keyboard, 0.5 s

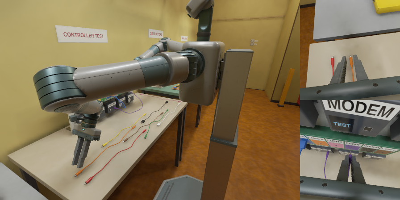R -196 366 1227, -44 87 24, 48 -1 88, 9. L -319 506 544, -23 86 -45, -89 0 46, 23. Base. Camera 564, 0 35 94, 100 -1 0

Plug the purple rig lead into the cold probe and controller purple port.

R> w2 x9 L> d1 w2
